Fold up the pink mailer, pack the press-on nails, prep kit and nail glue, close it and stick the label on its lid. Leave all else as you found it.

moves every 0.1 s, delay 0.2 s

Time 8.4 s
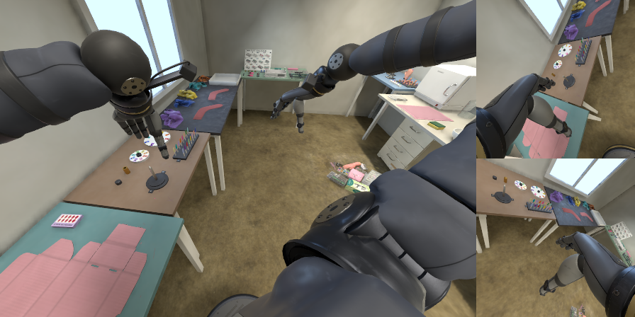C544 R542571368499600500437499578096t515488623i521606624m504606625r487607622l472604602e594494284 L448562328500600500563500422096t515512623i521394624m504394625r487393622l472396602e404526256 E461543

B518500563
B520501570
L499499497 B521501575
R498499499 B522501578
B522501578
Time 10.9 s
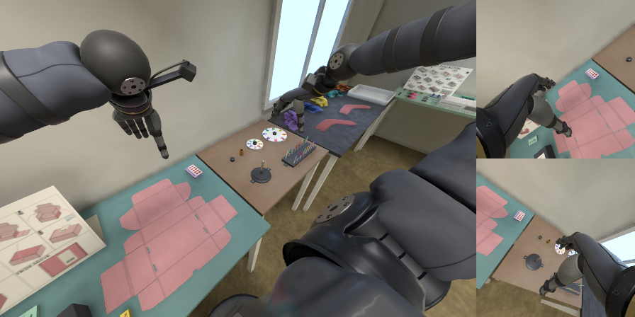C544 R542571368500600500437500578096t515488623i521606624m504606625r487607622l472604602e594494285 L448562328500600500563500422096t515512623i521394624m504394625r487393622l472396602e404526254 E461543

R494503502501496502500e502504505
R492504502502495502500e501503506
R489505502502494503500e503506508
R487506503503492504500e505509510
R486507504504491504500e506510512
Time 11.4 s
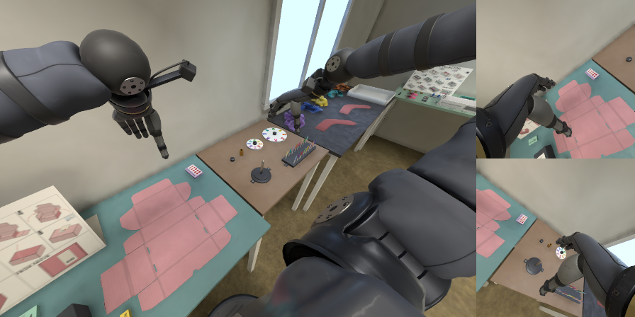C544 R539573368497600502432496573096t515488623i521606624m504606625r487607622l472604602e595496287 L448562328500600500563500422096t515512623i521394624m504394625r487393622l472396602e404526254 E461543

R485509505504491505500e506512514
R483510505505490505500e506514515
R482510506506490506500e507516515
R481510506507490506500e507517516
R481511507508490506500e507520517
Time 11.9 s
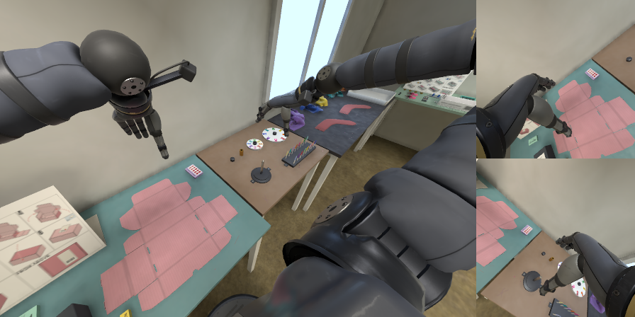C544 R530577371488599509421485559096t515488623i521606624m504606625r487607622l472604602e598502294 L448562328500600500563500422096t515512623i521394624m504394625r487393622l472396602e404526254 E461543

R480511508509491506500e507522518
R480512509510492506500e507524518
R481514509511493506500e506526518
R482515510511494505500e506528517
R483516510511495504500e505530517
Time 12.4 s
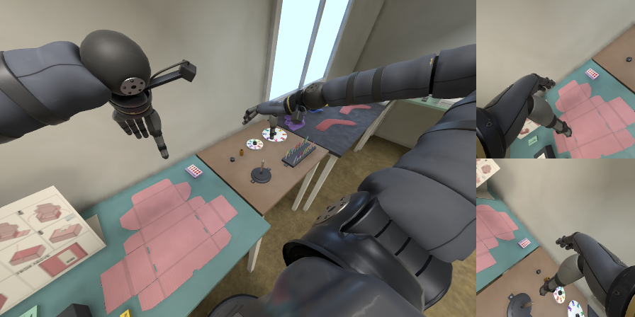C544 R519584376474594522415467541096t515488623i521606624m504606625r487607622l472604602e601513304 L448562328500600500563500422096t515512623i521394624m504394625r487393622l472396602e404526254 E461543

R484519510511496504500e505533517
R485521509511497503500e504533516
R486523508511498501500e502534515
R488525508510499499500
R489528507509500497500
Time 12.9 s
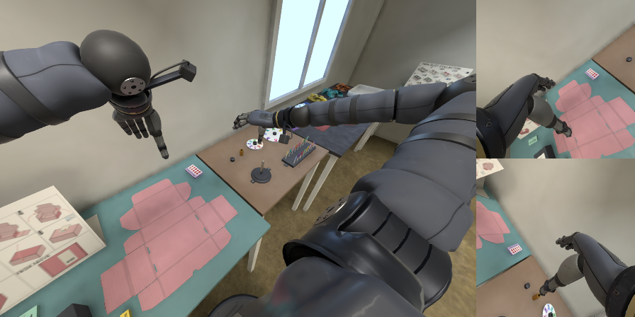C544 R509594382465586538415454526096t515488623i521606624m504606625r487607622l472604602e603530313 L448562328500600500563500422096t515512623i521394624m504394625r487393622l472396602e404527254 E461543

R491532506507502495500
R495536504505503493500e497538509
R497540500503502491500
R497544495501500488500
R497546490499498487500
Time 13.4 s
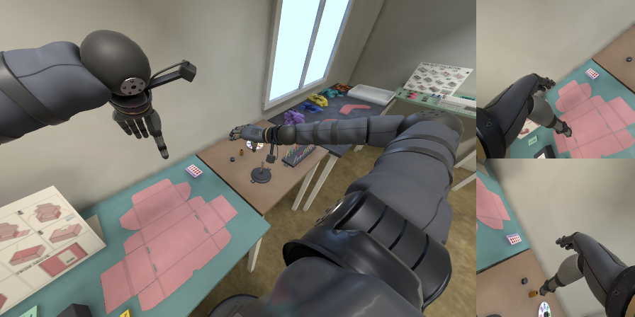C544 R505614386475584549411461523096t515488623i521606624m504606625r487607622l472604602e603553320 L448562328500600500563500422096t515512623i521394624m504394625r487393622l472396602e405526254 E461543

R496545484498496487500
R495545478496494487500e493534500
R494543472495491487500e492535498
R492541467494488488500e491534497
R491538464493485490500e491531496
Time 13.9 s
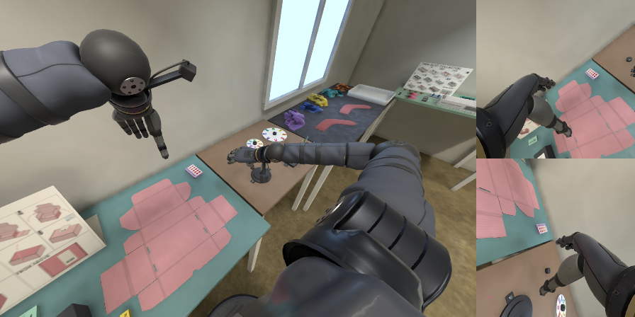C544 R504637377491590543403482517096t515488623i521606624m504606625r487607622l472604602e600570321 L448562328500600500563500422096t515512623i521394624m504394625r487393622l472396602e405526254 E461543

R489533462492484492500e491530495
R488528460492483494500e490529494
R487524459492482496500e490527493
R487520459492481498500e490525492
R487516460493481500500e490523492
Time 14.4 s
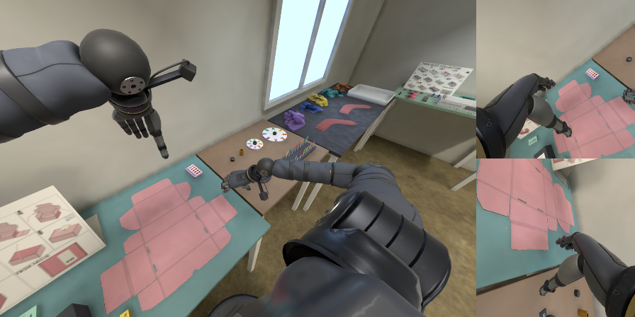C544 R498656356496596529401499489096t515488623i521606624m504606625r487607622l472604602e595588318 L448562328500600500563500422096t515512623i521394624m504394625r487393622l472396602e405526254 E461543

R487512463494482502500e491521492
R488508465494483503500e491519493
R488506467494484503500e492516493
R489504471495486504500e492514493
R490502474496488505500e493513493
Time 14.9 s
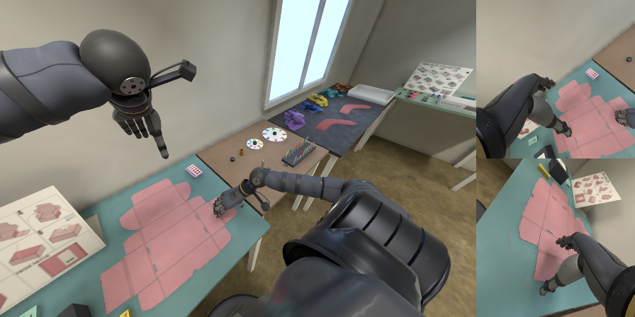C544 R490664332485598512412493453096t515488623i521606624m504606625r487607622l472604602e589602313 L448562328500600500563500422096t515512623i521394624m504394625r487393622l472396602e405526254 E461543

R492500478497490505500e495511494
R493499482497491504500e495509496
R495499486498493503500e496507497
R496499491498495503500
R498499494
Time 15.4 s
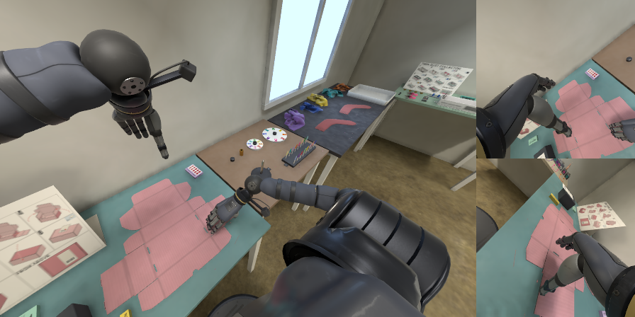C544 R486664321477597503422483439096t515488623i521606624m504606625r487607622l472604602e587607310 L448562328500600500563500422096t515512623i521394624m504394625r487393622l472396602e404526254 E461543

R499500498
hold
hold
hold
E514503
E541509
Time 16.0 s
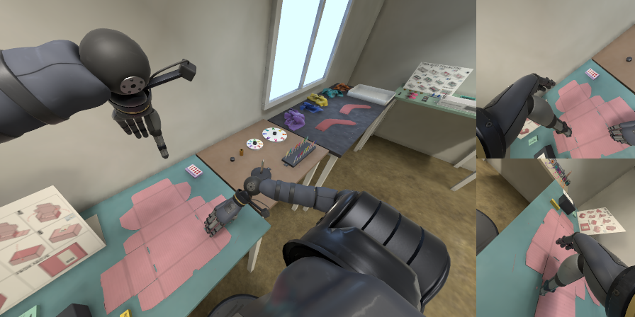C544 R485664319474597501425481437096t515488623i521606624m504606625r487607622l472604602e586608310 L448562328500600500563500422096t515512623i521394624m504394625r487393622l472396602e405526254 E461543

E574516
E602522
E616525
E612525
E590520
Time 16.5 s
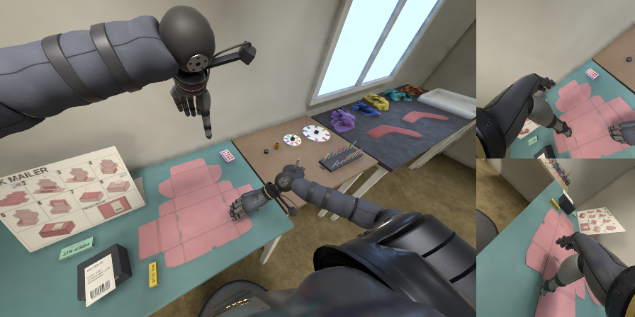C548 R516662320476597509408481465096t515488623i521606624m504606625r487607622l472604602e608606279 L484560340500600500535500406096t515512623i521394624m504394625r487393622l472396602e419525284 E480547

E555512
hold
hold
hold
hold
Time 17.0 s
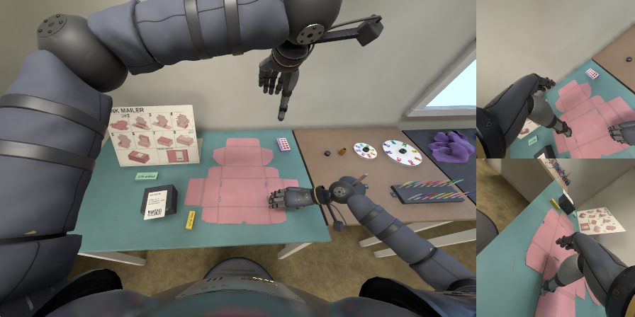C553 R549660309481597517402481501096t515488623i521606624m504606625r487607622l472604602e620604236 L527558339500600500498500400096t515512623i521394624m504394625r487393622l472396602e446523312 E502552

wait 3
Li499500500m500507500r500502500
Li497500500m500533494r500520501l501508504
Li495500500m501555473r501552487l503537506
Li495500500m502551457r502562457l507561486
Lm502528461r502542447l506553460
Lr502514461l505527456
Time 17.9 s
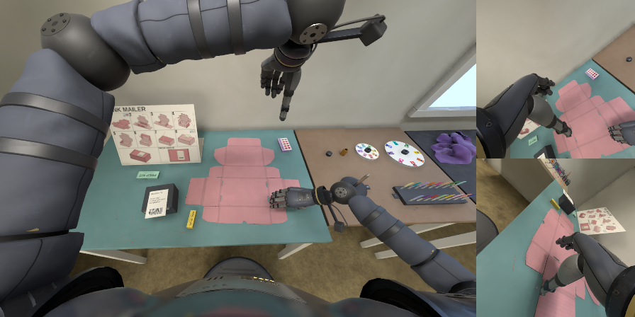C553 R550660309481597518402481502096t515488623i521606624m504606625r487607622l472604602e620604236 L528558339500600500497500400085t515512623i518395624m504428618r488418621l473409608e447523312 E502552

Lm500503492r501501487l501504474
Lm500500494r500500498l500500491
Lr500500498
Ll500500498
Lr500500498l500500498
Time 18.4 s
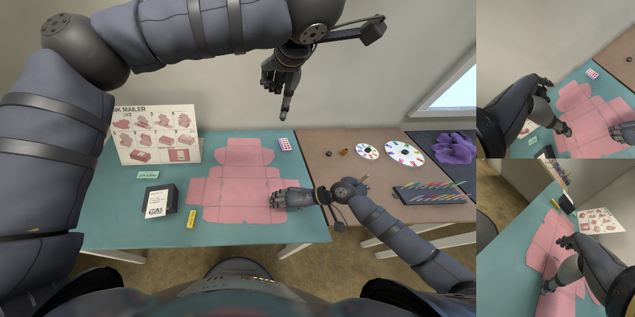C553 R550660309481597518402481502096t515488623i521606624m504606625r487607622l472604602e620604236 L528558339500600500497500400071t515512623i515395624m506457576r490460569l479461563e447523312 E502552

Lr500500498
Ri498500500m500487500r500495501 Ll500500498
Ri496500500m500461491r500472499l501485506
Ri495500500m501444468r501440477l505454502
Rm502454454r502442452l507437477
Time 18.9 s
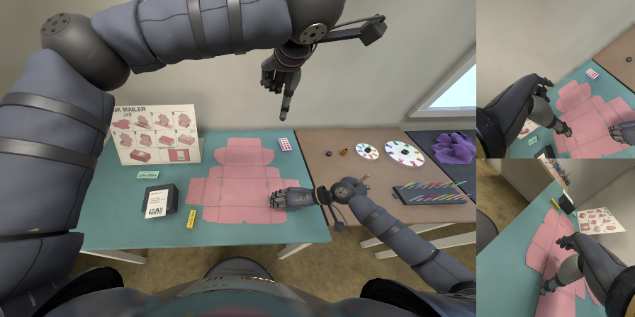C553 R550660309481597518402481502096t515488623i520606624m504598625r487603622l472604602e620604236 L528558339500600500497500400072t515512623i515395624m506456574r490460566l479461561e447523312 E502552

Ri498500500m502477460r505467448l506453454
Rm501494479r503492468l504482458
Rr500499492l500499479
Rr500500498l501500496
Rr499500498l501500497
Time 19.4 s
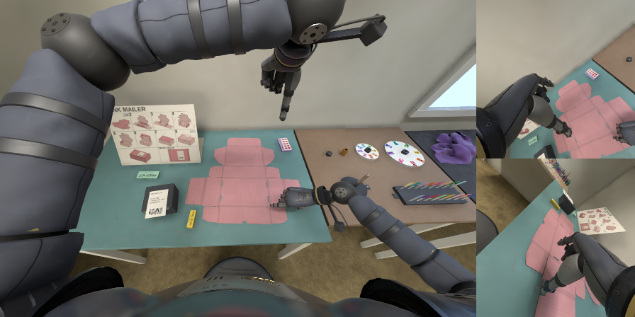C553 R550660309481597518402481502072t515488623i516605624m506544575r491540568l478539562e620604236 L528558339500600500497500400072t515512623i515395624m506456574r490460566l478461560e447523312 E502552

hold
Rl500501498
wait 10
Rt500505501i500496501 L493523499500511500500t500498501i500502501
R500499500500499500500t500512501i500489501 L486547498500521500500
Rt500512501i500489501 L482556498500524500500e460536507
Rt500511499i500486495 L482555498500525500500e462536503
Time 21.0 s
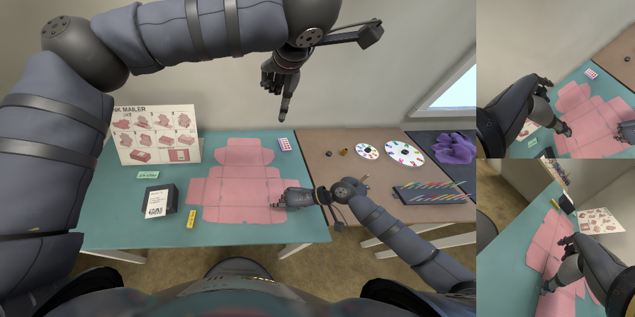C553 R550660309481597518402481502070t515489623i516604624m506544575r490540567l479539560e620604236 L526562339500600500490500400071t515512623i515395624m506456574r490460566l478461560e443525313 E502552

Rt500510493i500487488 L484554497500525500500e462535499
Rt500513485i500486483 L485554496500525499500e466537496
Rt501511484i500495491 L485554497500524500500e467536494
Rt500504491i500497494 L484555498500524500500e470533491
Rt499501498i500500499 L483555498499525500500e474528490
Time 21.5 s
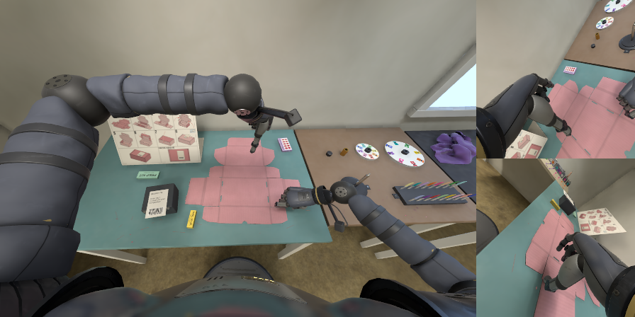C553 R550660309481597518402481501034t516512614i516579611m506544575r490540567l479539560e620604236 L517596338500600500442500419069t515510624i515397624m506456574r490460566l478461560e420550313 E502552

Rt499504500i500495499m500500498r500501498l500500499 L484554498499525500500
Rt500502499i500499500m500500499r500501499 L485553497500524499500
Rt501506498i501495499m500500498r500501498l500500498 L485553497500524499500
Rt501500498i500502499m500500501r500500501l500500501 L484554497500525500500
Ri500502499 L483554498501525500500
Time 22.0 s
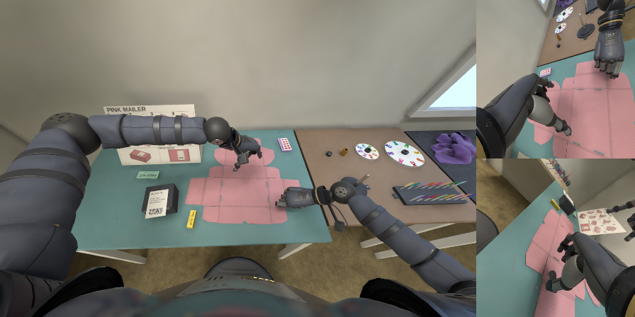C553 R550660309481597517402481501028t515517608i516576609m506544573r490540565l478539559e620604236 L508626336500600500411500454069t515510624i515397624m506456574r490460566l478461560e409564308 E502552

L484554498501525500500
L486550498500523500500
Rt500499500 L492531498500515500500
L497510499
L499500500501501500500
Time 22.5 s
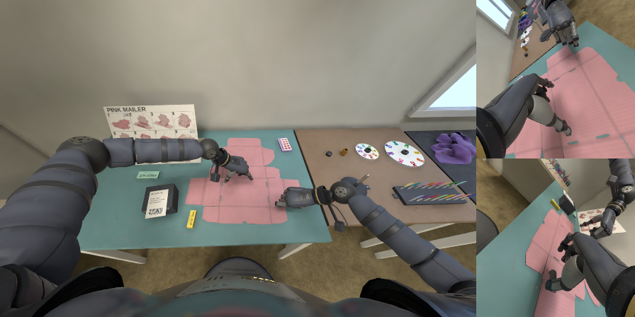C553 R550660309481597517402481501028t516517607i516577608m506544574r490540566l478539560e620604236 L501653335500600499400500493069t515510624i515397624m506456574r490460566l478461560e410575305 E502552

hold
R499502500 L500502500
R498512501 L499516502e505506500
R498522501500501500500 L499530503e509515498
R498524501 L499530503e508518496
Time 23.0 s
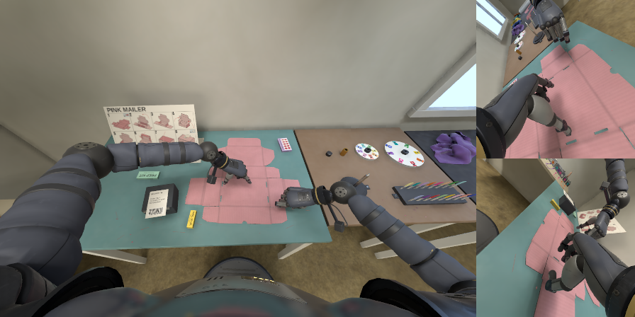C553 R550660309481597517402481501029t516516607i516577608m506544574r490540566l478539560e620604236 L500656335500600500400500498069t515510624i515397624m506456574r490460566l478461560e410578304 E502552

R499520500 L499523501e506514496
R500511499 L500516500e504509497
R500503499 L500512499e504507498
L500510500501501500500e503507498
L500510500e503506498
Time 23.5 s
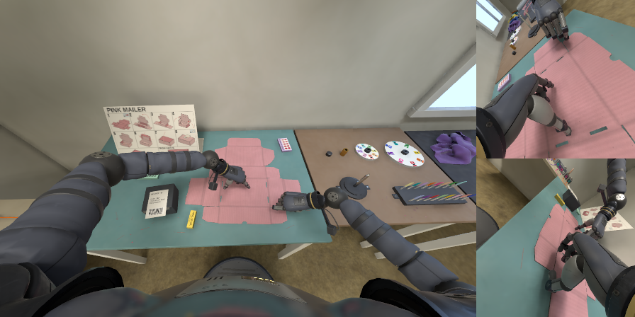C553 R549671309481597518402481502029t516516607i516577608m506544574r490540566l478539560e616609236 L499670336500600500400500498069t515510624i515397624m506456574r490460566l478461560e415586303 E502552

L499509500500500500500i500499500
hold
hold
R500501502 Lt499497501
Lt499496501i500498499
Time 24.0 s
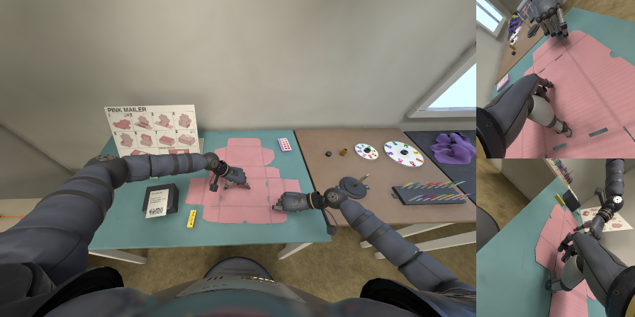C552 R549671309481597518402481502029t516516607i516577608m506544574r490540566l478539560e616609236 L500671337501600501400501498071t515513623i515397625m506456574r490460566l478461560e415587303 E502552

Lt499495501
R500500502 Li500497499
Lt499494502
R501501502 Li500496499
R501501502
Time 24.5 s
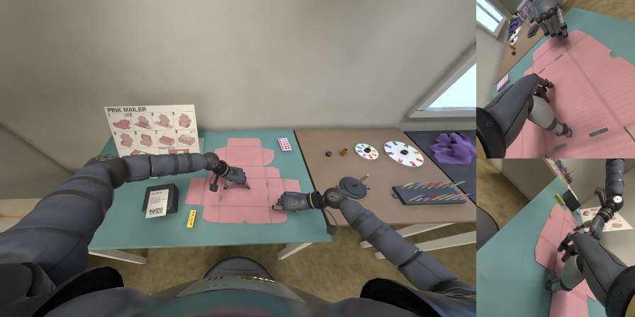C553 R549671310481597518402481502029t516516607i516577608m506544574r490540566l478539560e616609236 L500671337501600501400501498071t515513623i515397625m506456574r490460566l478461560e415587303 E502552

Lt499494502
Lt499494502i500503501
R499504502 Li500505502m500500497r500499498l501499498
R497510502 Lt500495501i500504501r500500497l501500497
R494511502 Lt500496501i500502500m500500497r500500497
R492506502 Ll500500498
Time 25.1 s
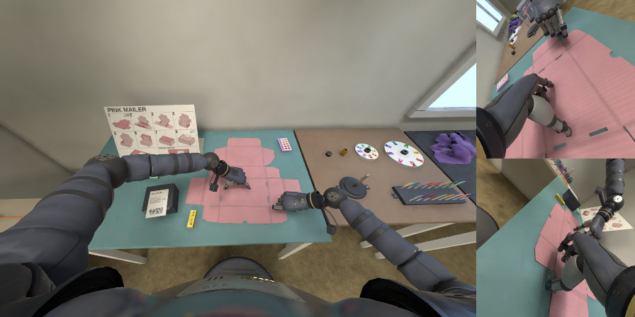C553 R549671310481597518402481502029t516516607i516577608m506544574r490540566l478539560e616609237 L500671337500600501400500498070t515512623i515397625m506456574r490460565l479461560e415587303 E502552

R493500502 Lt499496502i500499500r500499500l500499500
R496495501 Lm500500501
R496490501 Lr500500501l500500501
R496486501t499502499
R493484501 Lt499496501i500499500m500500501r500500501
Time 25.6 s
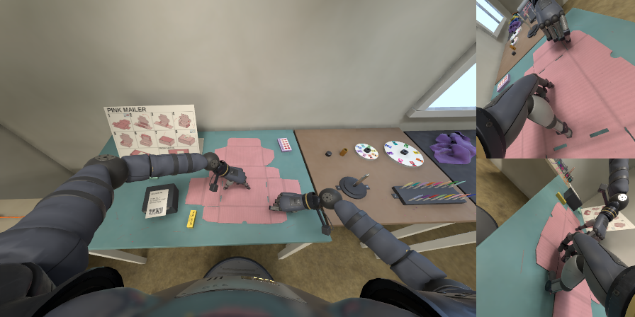C553 R546673310482597518402481502031t516515607i516577608m506544574r490540566l478539560e614611237 L500671337501600501400501498071t516513623i515398625m506456571r490459563l479460557e415587303 E502552

R490482501t499503499
R485481501 Ll500500501
R480482501 Lr500500501
R475485502t499503499 Lm500500501
R471490502
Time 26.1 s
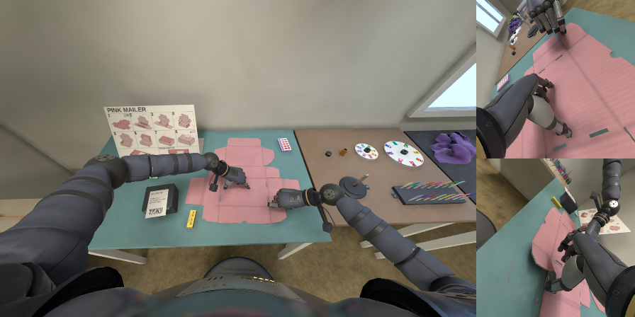C552 R543664310482597518402481502030t516515607i516577608m506544574r490540566l478539560e615609239 L499671337501600501400501498071t515514622i515398625m506456572r490459564l479461558e415587303 E502552

R469496502t499503499
R469503502
R472509502t500499500
R477515501t500497501
R482519501t500494502
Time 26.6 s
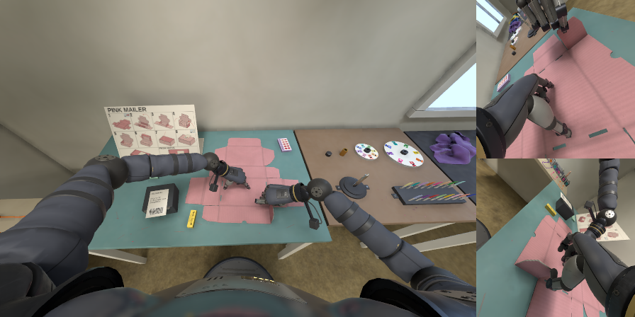C552 R529657311482597518402481502025t516521605i516577608m506544574r490540566l478539560e610613244 L500671337501600501400501498071t514513623i515398625m506456573r490460565l478461559e415587303 E502552

R484518502t500496501
R487517502
R491517501t501498500
R495516501
R497514501
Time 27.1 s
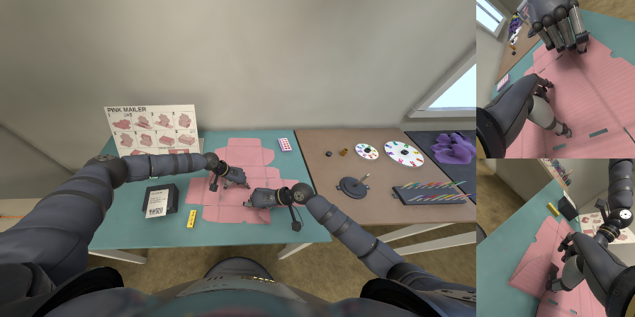C553 R518667311482597518402481502029t515516607i516577608m506544574r490540566l478539560e601619245 L500671337501600501400501498071t515513623i515398625m506456573r490460565l478461559e415587303 E502552

R498510501
R500505501
R504494501
R510479501t500500499
R517471501
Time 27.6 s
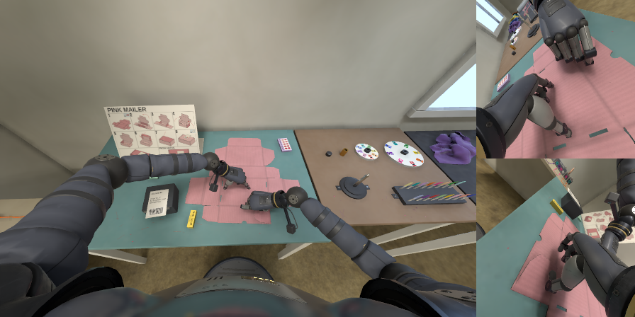C553 R517672311482597518402481502030t516516607i516577608m506544574r490540566l478539560e600621245 L500671337501600501400501498071t515513623i515398625m506456573r490460565l478461559e415587303 E502552

R525473501
R531480501
R532490501t499500500e520486490
R528491506t499500500
R521483517t500501500
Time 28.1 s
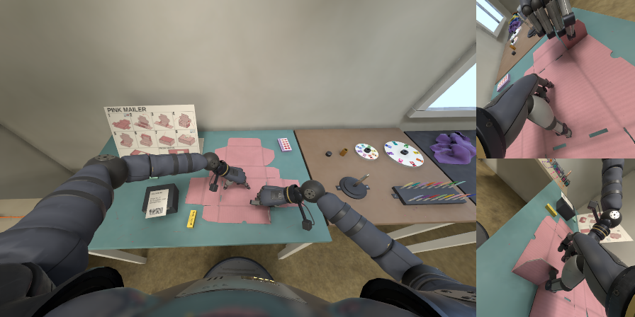C553 R528659310482597518402481502029t516516607i516577608m506544574r490540566l478539560e610613244 L500671337501600501400501498071t515513623i515398625m506456573r490460565l478461559e415587303 E502552

R516488530t501500500
R514506541
R514518547
R515521548
R515522547
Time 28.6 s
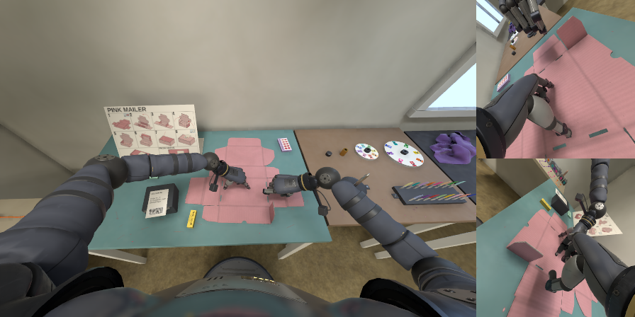C553 R539655322481597518402481502029t516517607i516577608m506544574r490540566l478539560e612610249 L500671337501600501400501498071t515513623i515398625m506456573r490460565l478461559e415587303 E502552

R515522547
R515522548
R515522548
R511517536
R506509517
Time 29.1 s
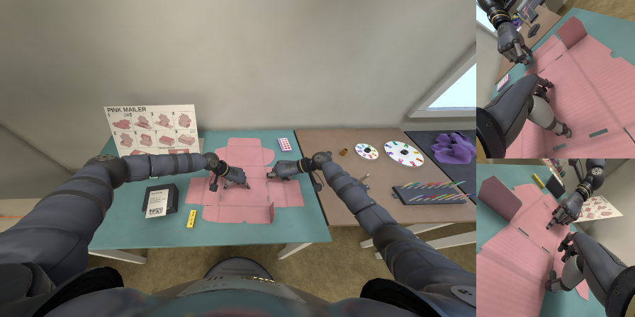C553 R547666348481597517402480501029t516516607i516577608m506544574r490540566l478539560e599612268 L500671337501600501400501498071t515513622i515398625m506456573r490460565l478461559e415587303 E502552

hold
hold
hold
hold
hold
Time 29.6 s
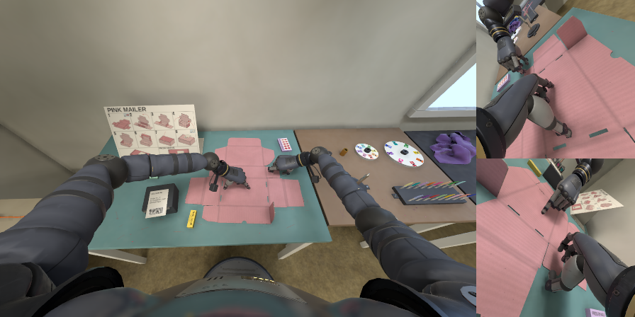C553 R550670357481597518402481502029t516516607i516577608m506544574r490540566l478539560e593610277 L500671337501600501400501498071t515513622i515398625m506456573r490460565l478461559e415587303 E502552

hold
R500502501
hold
hold
hold
R499507500
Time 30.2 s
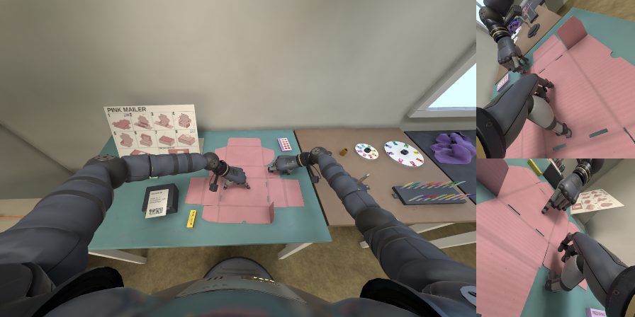C553 R550671357481597518402481502029t516516607i516577608m506544574r490540566l478539560e593610277 L500671337501600501400501498071t515513622i515398625m506456573r490460565l478461559e415587303 E502552

R496511500500501500500
R493509500
R492504501
R494498501
R497493501t499500500
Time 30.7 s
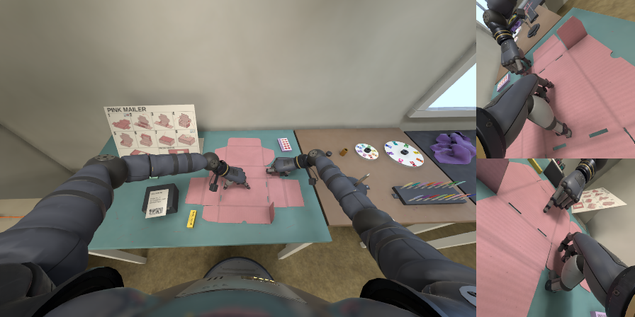C553 R548674357482597518402481503029t516516607i516577608m506544574r490540566l478539560e591611277 L500671337501600501400501498071t515513622i515398625m506456573r490460565l478461559e415587303 E502552

R497489501
R495486501t499502499
R492483502
R488482502
R483482502
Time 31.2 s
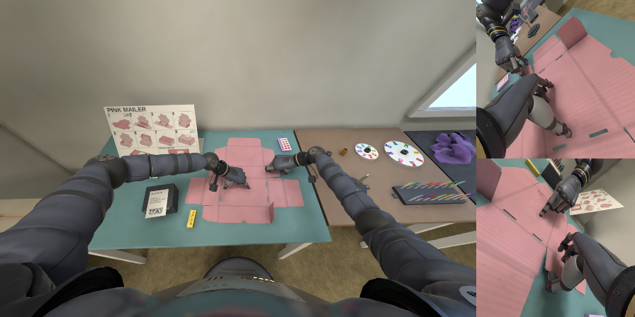C553 R546668357482597518402481503031t516515607i516577608m506544574r490540566l478539560e593611276 L500671337501600501400501498071t515513622i515398625m506456573r490460565l478461559e415587303 E502552

R478484502t499503499
R472487502
R469492502
R468500502
R470507502
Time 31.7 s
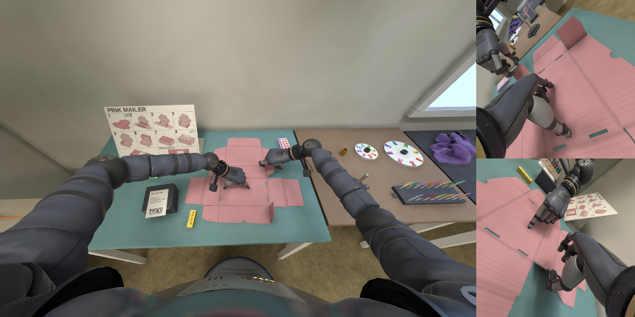C552 R536658357482597519402481503028t516518606i516577608m506544574r490540566l478539560e593610277 L499671337501600501400501498071t514513622i515398625m506456573r490460565l478461559e415587304 E502552

R474513502t500498501
R480518502t500496501
R484520502t500495501
R485517502
R489517501t501498500
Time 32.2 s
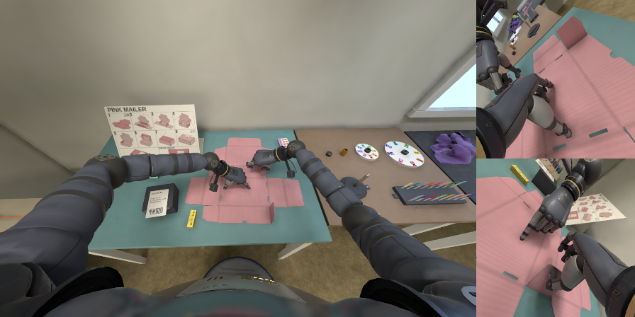C553 R523662357482597518402481502028t515518606i516577608m506544574r490540566l478539560e585612279 L500671337501600501400501498071t515513623i515398625m506456573r490460565l478461559e415587303 E502552

R492518501
R496516501t501499500
R498512501
R499507501
R501501501
